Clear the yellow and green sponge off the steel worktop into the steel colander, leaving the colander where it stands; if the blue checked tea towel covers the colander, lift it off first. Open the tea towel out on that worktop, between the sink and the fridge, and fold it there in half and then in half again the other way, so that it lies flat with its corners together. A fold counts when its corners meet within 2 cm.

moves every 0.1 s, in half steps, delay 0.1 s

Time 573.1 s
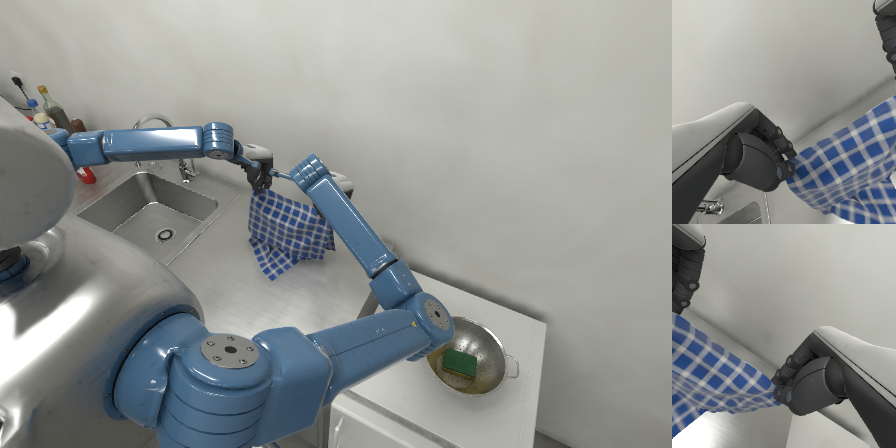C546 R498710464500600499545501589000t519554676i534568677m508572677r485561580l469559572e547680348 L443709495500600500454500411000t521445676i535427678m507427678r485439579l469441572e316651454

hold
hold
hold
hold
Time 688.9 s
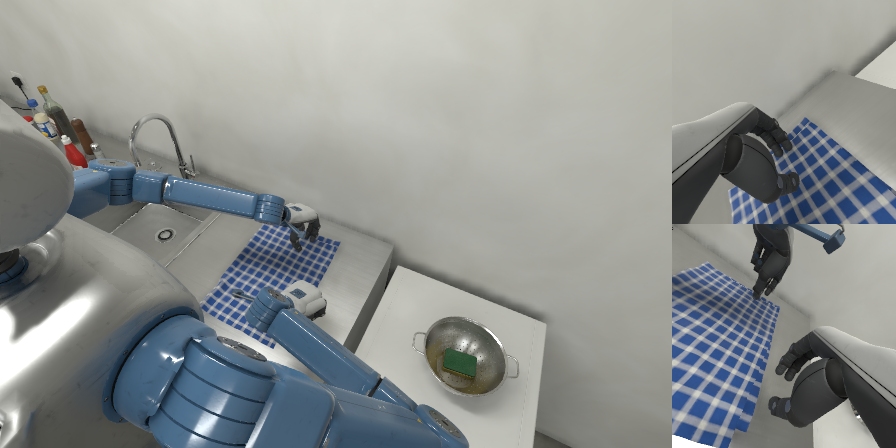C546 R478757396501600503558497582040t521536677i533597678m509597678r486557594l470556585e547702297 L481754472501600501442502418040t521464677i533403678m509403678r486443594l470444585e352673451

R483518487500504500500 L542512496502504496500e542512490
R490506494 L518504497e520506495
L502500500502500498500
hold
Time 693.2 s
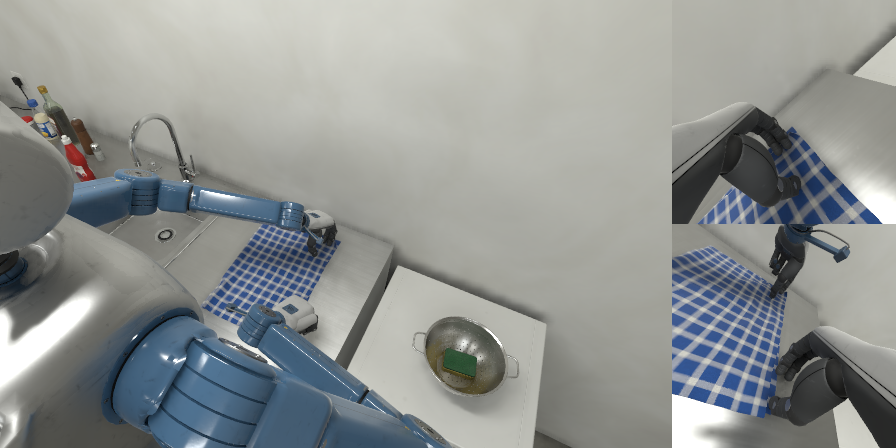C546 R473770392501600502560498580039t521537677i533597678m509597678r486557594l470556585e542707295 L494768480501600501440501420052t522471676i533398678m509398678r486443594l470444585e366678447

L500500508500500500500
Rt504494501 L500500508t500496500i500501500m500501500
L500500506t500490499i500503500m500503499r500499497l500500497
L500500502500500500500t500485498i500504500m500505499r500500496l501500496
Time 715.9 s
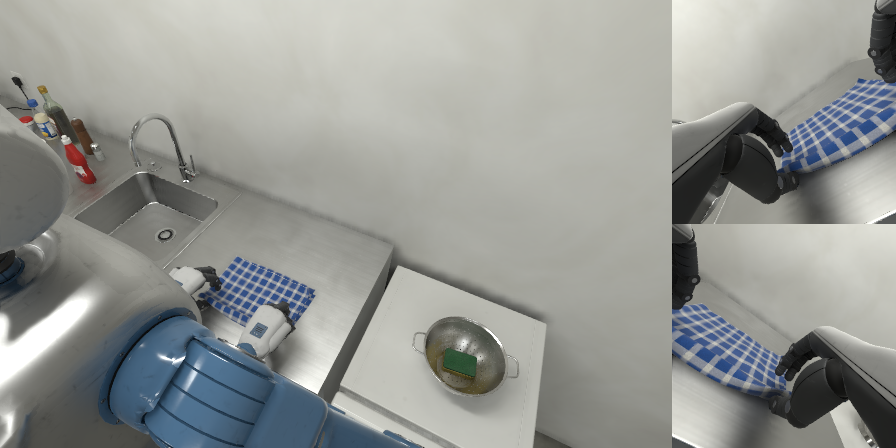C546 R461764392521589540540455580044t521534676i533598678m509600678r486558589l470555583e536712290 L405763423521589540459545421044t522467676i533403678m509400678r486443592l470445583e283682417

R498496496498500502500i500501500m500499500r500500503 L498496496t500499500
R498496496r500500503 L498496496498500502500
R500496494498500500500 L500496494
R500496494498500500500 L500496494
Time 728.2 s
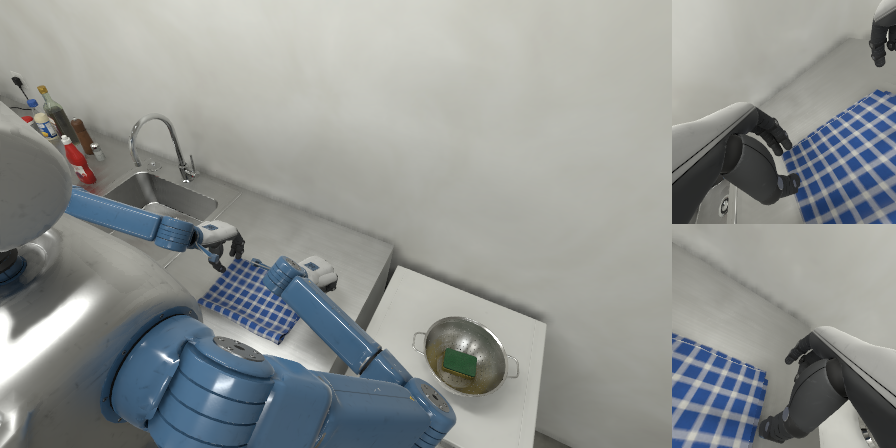C546 R487757420501600502563498578075t521501677i522632678m508562606r485557594l469555585e545702310 L419746444501600502455503411045t522466676i534401678m509400678r486443594l470445585e294667437

R486502511498526500500t500511500i500489500 L486496509
R486504509498526498500t500511500i500489500 L484496509
R486504509500526498500t500510500i500489500 L486496509e488484501
R486504509500524500500t500510500i500489500 L486498507e490486500
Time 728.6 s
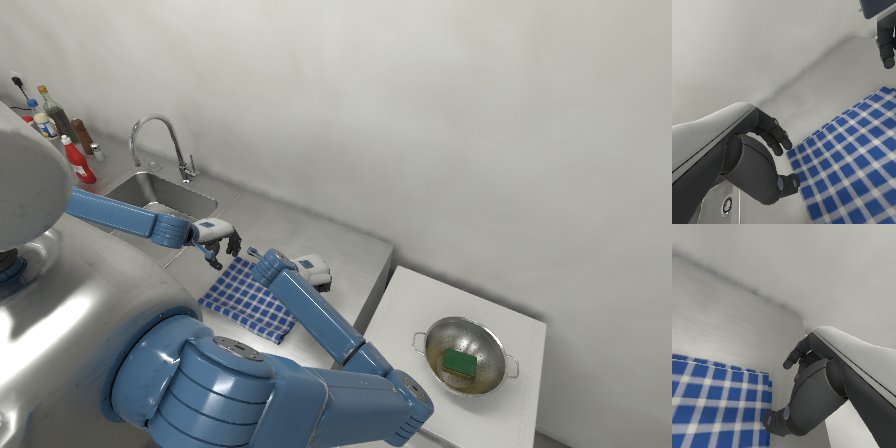C546 R483758422501600501578498562052t521516677i522616678m508562606r485557594l469555585e534709318 L415745446501600502455503411045t522466676i534401678m509400678r486443594l470445585e290663436

R486502509500524500500t500509500i500489500 L486498509e490488498
R486502509498526500500t500509500i500489500 L486498509e488490497
R486502509498526500500t500509500i500489500 L488496507e490490498
R486504509500524500500t500510500i500489500 L488496507
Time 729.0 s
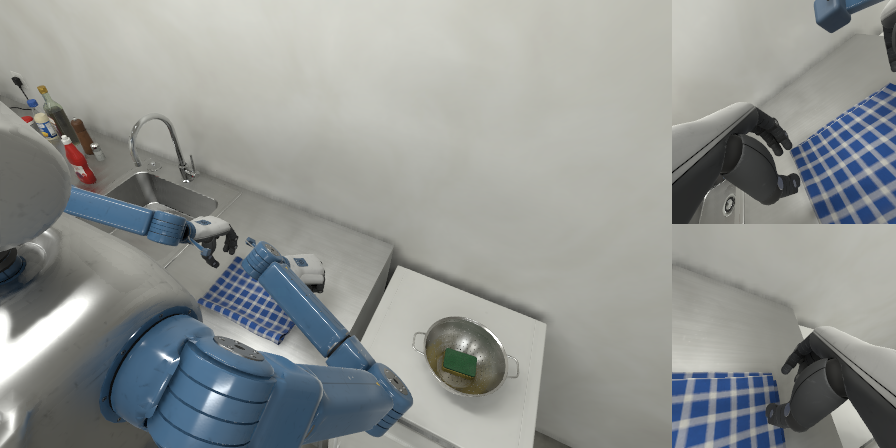C546 R480759425500600501589499546034t521527677i522603678m509562606r485557594l469555585e525713324 L412745449501600502455502411045t522466676i534401678m509400678r486443594l470445585e288661435

R488504509500524500500t500510500i500489500 L490496504
R490502506500520500500t500511500i500489500 L494496502
R492500504500516498500t500511500i500488500 L496498500
Rt500511500i500495500
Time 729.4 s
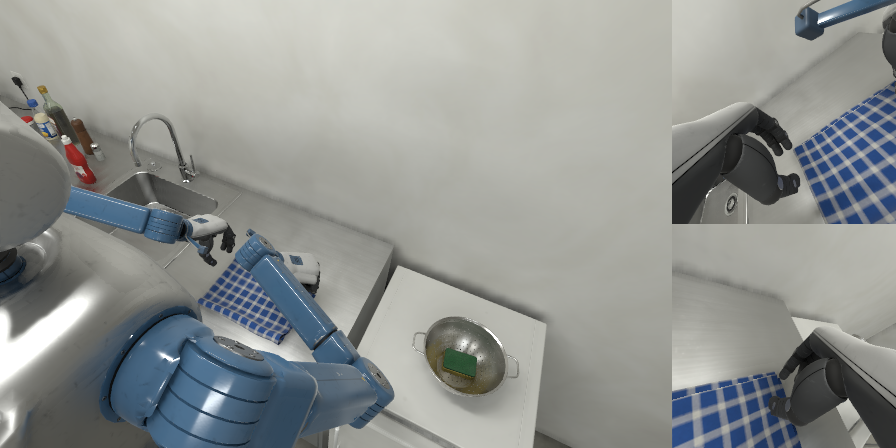C546 R478760426500600501594500533017t521538677i522591678m509562606r485557594l469555585e519716327 L410745450501600502455503411045t522466676i534401678m509400678r486443594l470445585e286660434

Rt500504500i500495500
R502498498500500500500t500504500
Rt500502499i500496499m500500499
Rt501510497i502490497m500500497r500501497l501500497
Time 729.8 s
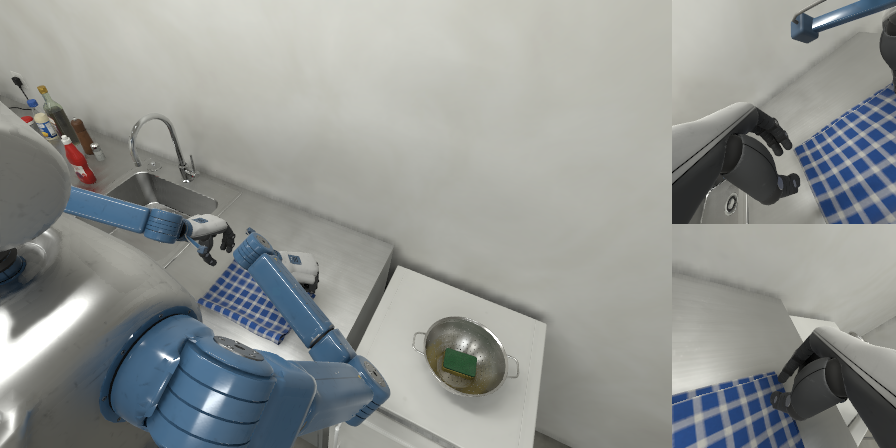C546 R478760427501600500595499531007t521546677i522585678m509562606r485557594l469555585e517716329 L410745450501600502455503411045t522466676i534401678m509400678r486443594l470445585e286660434

Rt500501500i500499500m501500500r500501500l501500500
Rt500504499i500497499m500500499r500500499l501500499
Rt500507498i500494498m500500496r500501496l500501497
Rt499499501i499504501m500500501r500500501l500500501
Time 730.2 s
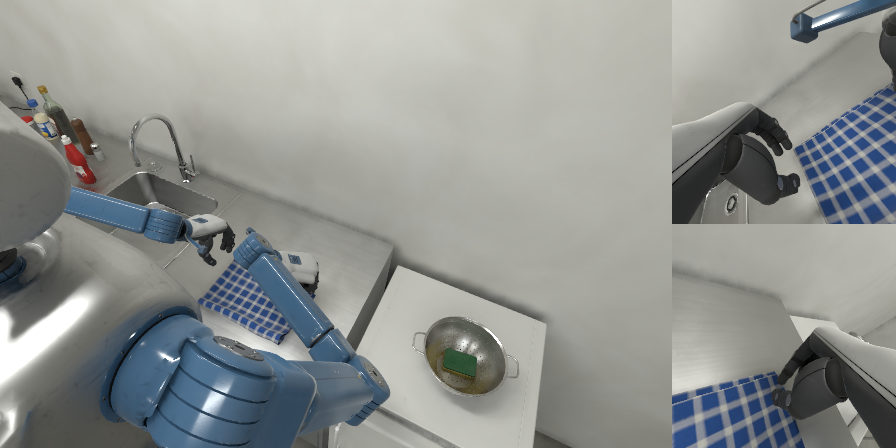C546 R478760427501600500595499531000t522551676i523580677m509562604r486557593l470555584e517716329 L410745450501600502455503411045t522466676i534401678m509400678r486443594l470445585e286660434

Rm500500502
R502498496r500500503l500500502 L502496498
R504498496r500500501l501500501 L504496496
hold
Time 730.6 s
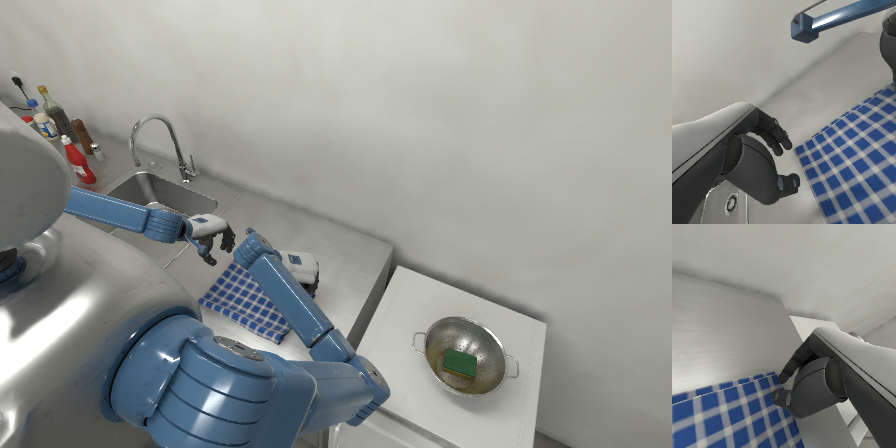C546 R478760427501600500595499531003t521549677i522584678m509562605r486557594l469556584e517716329 L410745450501600502455503411045t522466676i534401678m509400678r486443594l470445585e286660434

hold
hold
R498510498e500498504
R498526498e498500502
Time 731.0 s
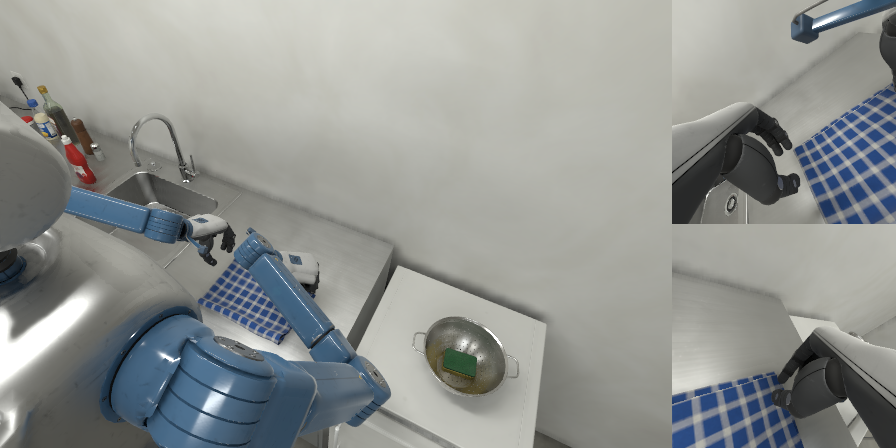C546 R478760427501600500595499531003t521549677i522584678m509562605r486557594l470555585e517716328 L410745450501600502455503411045t522466676i534401678m509400678r486443594l470445585e286660434

R498534498
R498532498
R504520498
R510508500
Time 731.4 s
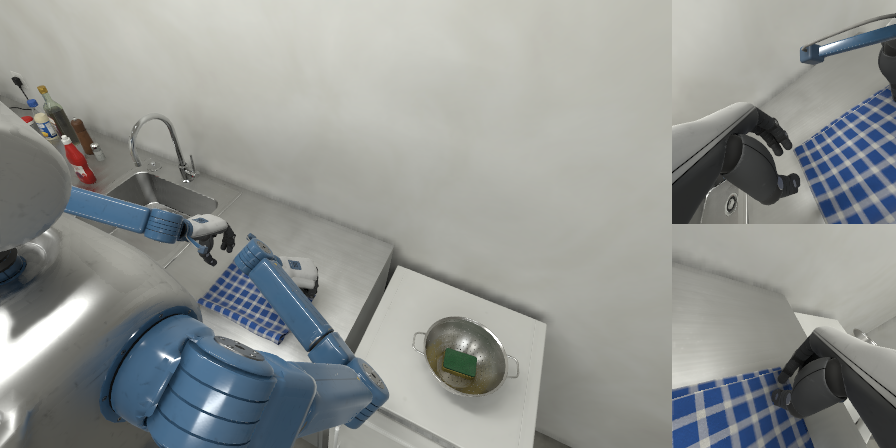C546 R478767427501600500595499531003t521549677i522584678m509562605r486557594l470555585e516717327 L410745450501600502455503411045t522466676i534401678m509400678r486443594l470445585e286660434

R514502501
R516500503
R516500503
R516500503
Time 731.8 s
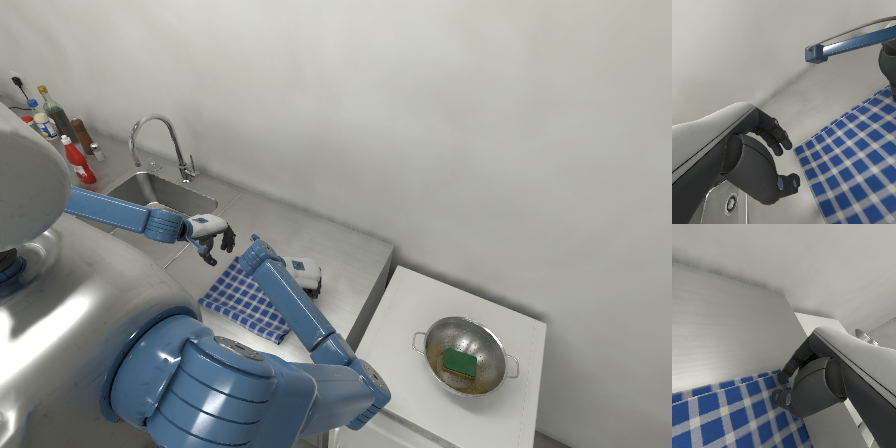C546 R480768428501600500595499531003t521549677i522584678m509562605r486557594l470555585e517717327 L410745450501600502455503411045t522466676i534401678m509400678r486443594l470445585e286660434

R514500501
R514500501
R508506500
R504510498
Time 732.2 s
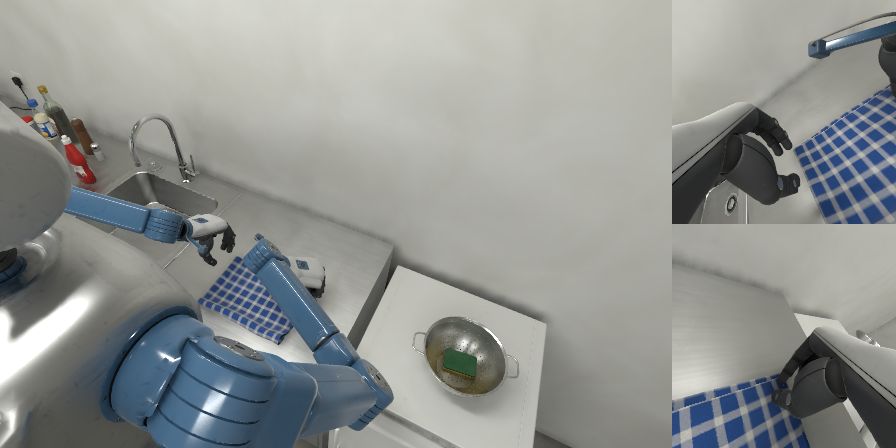C546 R483769429501600500595499531003t521549677i522584678m509562605r486557594l470555585e518716326 L410745450501600502455503411045t522466676i534401678m509400678r486443594l470445585e286660434

R500508496
Rt501499500 L500498498
hold
hold
Rt501501500i500498500
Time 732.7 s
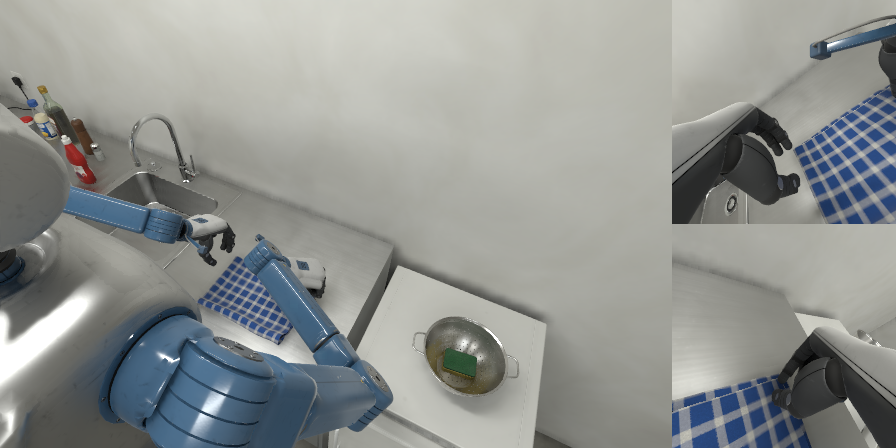C546 R483769429501600500595499531003t521549676i522584678m509562605r486557594l470555585e518717326 L410745450501600502455503411045t522466676i534401678m509400678r486443594l470445585e286660434

R498504496t501504500i501495500
R496504494
R496504494t501504500i501494500
R496504494t501504500i501495500
R496504494t500504500i500494500
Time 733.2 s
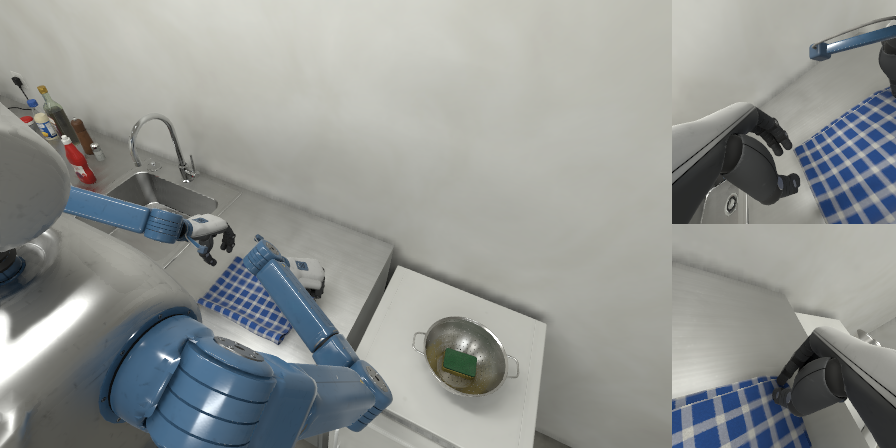C546 R482769429501600500595499531000t521553676i523580678m509562605r486557594l470555585e518717326 L410745450501600502455503411045t522466676i534401678m509400678r486443594l470445585e286660434

Rt500504500i500494499
Rt501504500i501493499
Rt501504500
Rt501505500
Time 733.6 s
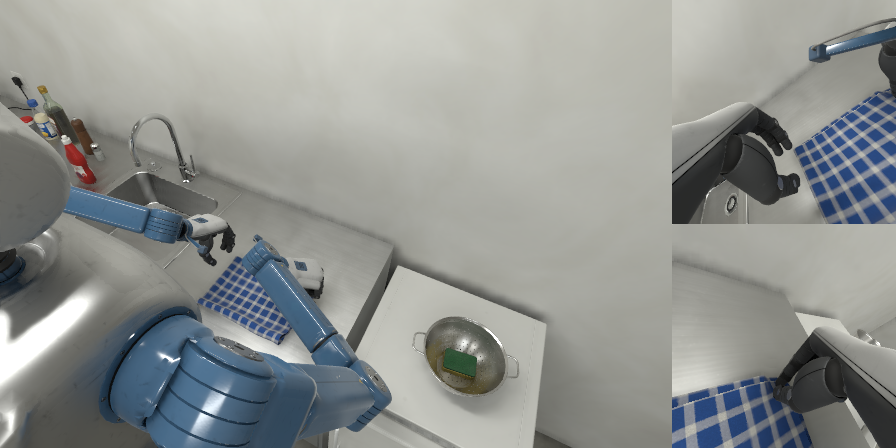C546 R481769428501600500595499531000t521556677i523574678m509562605r486557594l470555585e517717326 L410745450501600502455503411045t522466676i534401678m509400678r486443594l470445585e286660434

Rt500506500
Rt501507500i500496499
Rt501510497i501490497r500500499l500500499
Rt503523491i504476491m500500496r500500496l500500497
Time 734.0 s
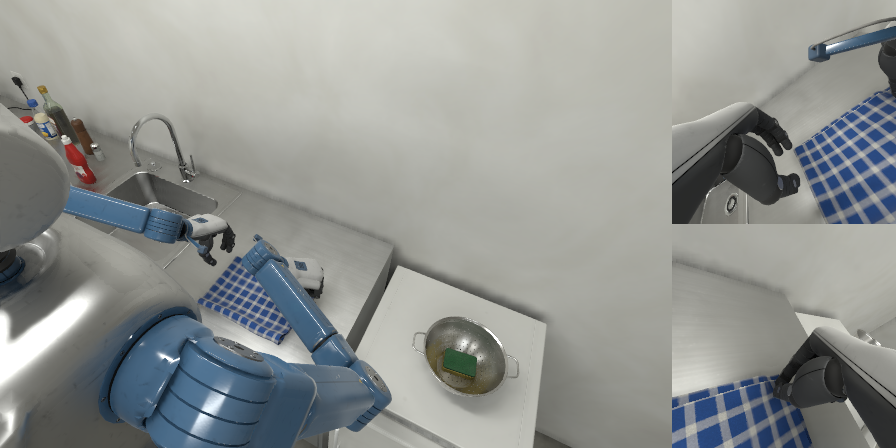C546 R481769429501600501595499531000t520558678i523575679m509562605r486557594l470555585e517717326 L410745450501600502455503411045t522466676i534401678m509400678r486443594l470445585e286660434

Rt505535485i507465484l501500496
Rt505538483i506464482m500500495r500500496l501501496
Rm500500495r500500496l501501496
hold
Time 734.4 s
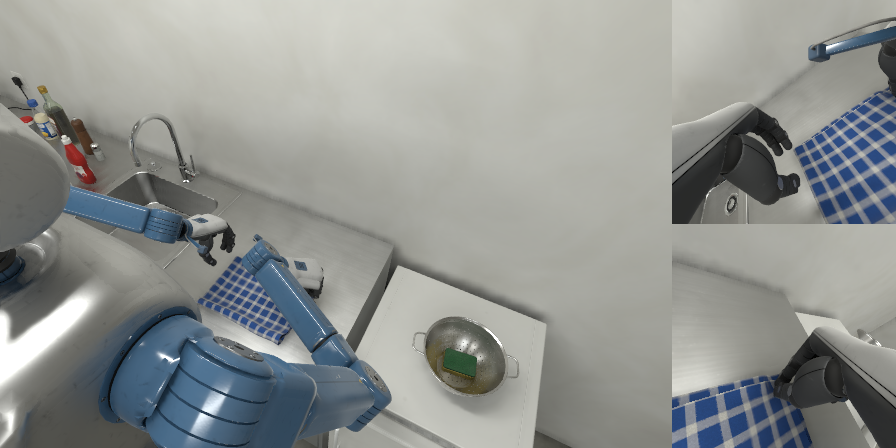C546 R481769429501600501595499531000t520558677i524572678m509562600r486557589l470556581e517717326 L410745450501600502455503411045t522466676i534401678m509400678r486443594l470445585e286660434

R504506496500502500500t505532487i505470486m500500498
R504506496500506500500t503514494i501491496m500500503r500500502l501500502
R506506496500508498500t502495499i498509501m500500507r500501505l500499505e494498508
R506506496500508498500t502489500i498511500m500500508r500500506l500499506
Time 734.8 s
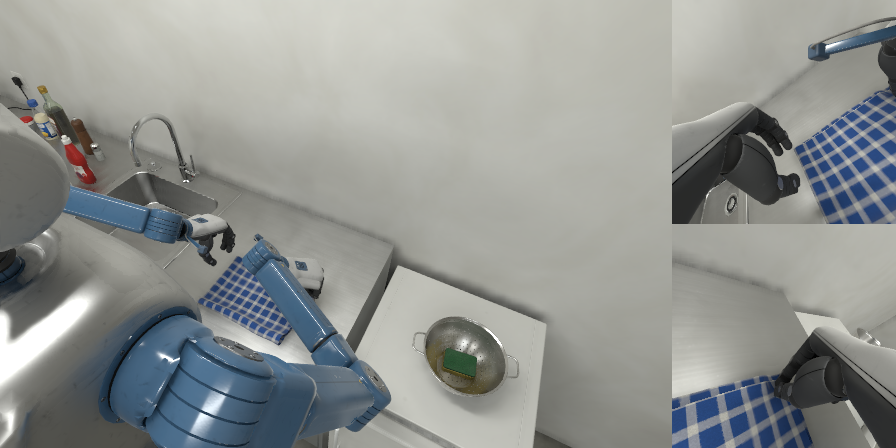C546 R482769429500600501596500529000t519559677i524573678m509562598r486557587l470556579e517717326 L410745450501600502455503411045t522466676i534401678m509400678r486443594l470445585e286660434

R506504496500508500500t502488500i498513500m500500505r500500503l500500503
R506504496500510500500t502489500i498511499r500500502l500500502
R504504496500510500500t502490501i499508500
R502502496500508500500t502492501i499505500
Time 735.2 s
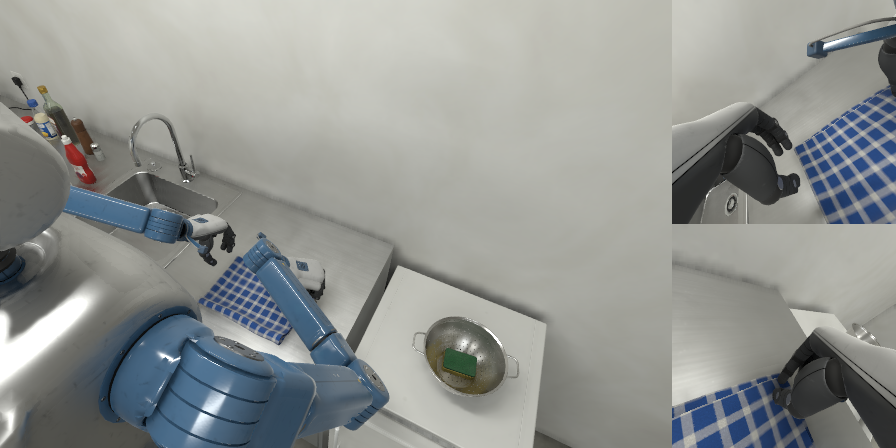C546 R483770428500600501597499523001t521551675i522585678m509562606r486557593l470556584e516717327 L410745450501600502455503411045t522466676i534401678m509400678r486443594l470445585e286660434

Rt501502500i500496499m500500499l501500499
R500504496500502498500t501515497i502484496m500500496r500500496l501500497
Rt502527492i504473491m500499495l501501496
Rt503530489i505473489m500500495r500500496
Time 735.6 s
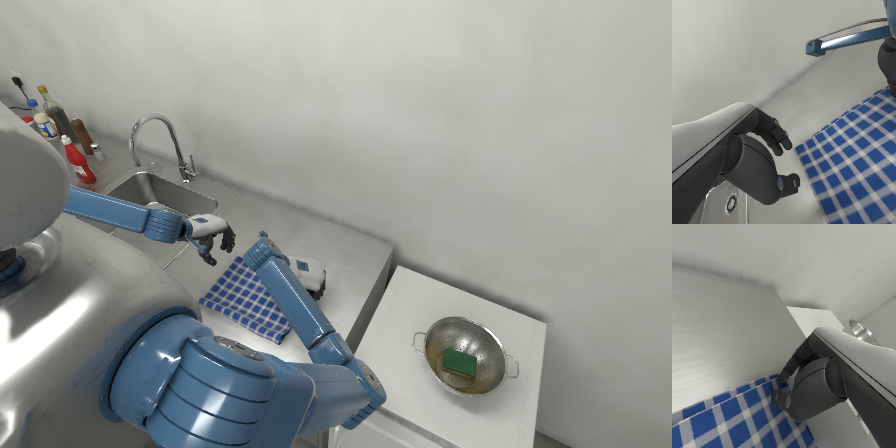C546 R483770428500600501598499520000t522551675i523582676m509562604r486557593l470556584e515718327 L410745450501600502455503411045t522466676i534401678m509400678r486443594l470445585e286660434

R502492496t502521492i503482492m500500495r500500496l501501496
R502476496t501516494i502486495m500500496r500500496
R502468498t501511496i502490497m500500496r500500496l501501497
R500468498t501507498i501494498m500500496r500501496l500501497
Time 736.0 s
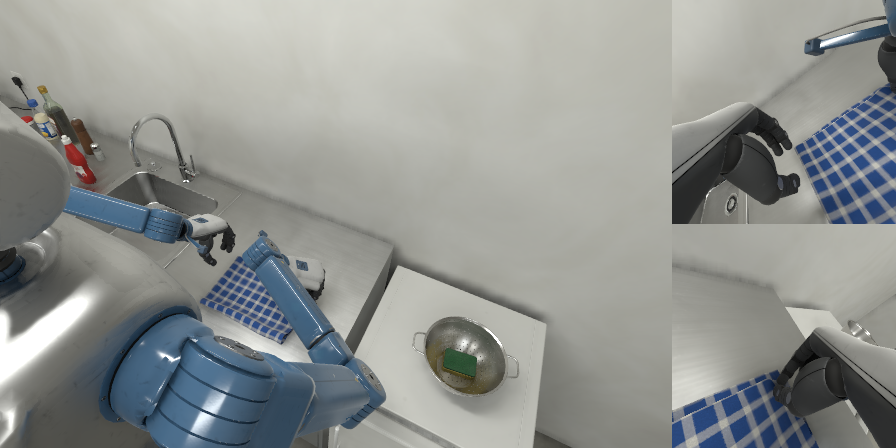C546 R483768428501600501598499519000t522557674i523577675m509562598r486557587l470557579e515718328 L410745450501600502455503411045t522466676i534401678m509400678r486443594l470445585e286660434

R498470500t500504499i500497499m500500496r499501496l500501497e445532485
R504472494500498500500t500501500i500501500m500500496r499501496l500501497e412552464
R505478484500496500500t500499501i500502501m500501496r499501497l500501497e438536465
R511478481502488498500t500498501i500503501m500501499r500502499l500500499e491510474
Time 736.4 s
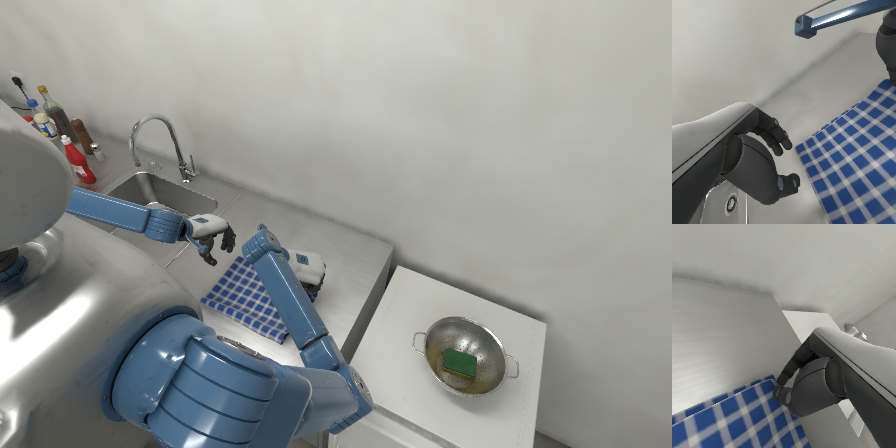C546 R483761428500600500598500520000t522556675i523578676m509562594r486558583l470558575e506723324 L410745450501600502455502411045t522466676i534401678m509400678r486443594l470445585e286660434

R513480481502476498500t499497501i499503501m500500502r500501502l501499502
R517484479500468498500t499494501i498505502m499499508r500499508l501498507
R519486477500464498500t500494501i499505501
R519486473502464500500l500499504
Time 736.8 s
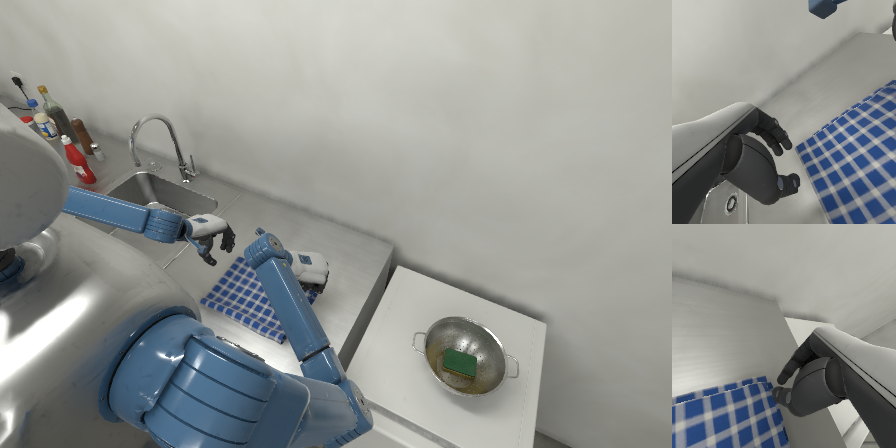C546 R486757425501600500594499535000t521553676i523582677m509563595r486559584l470557576e510723317 L410745450501600502455503411045t522466676i534401678m509400678r486443594l470445585e286660434

R519486471502462500500t500498500i500501500m500500503r500500503l500500502
R519486469502462500500m500500503r500500503l500500502e570472451
R519486471502462500500m500500503r500500503l500500502e570466453
R521486473502462502500m500500503r500500503l500500502e568464451
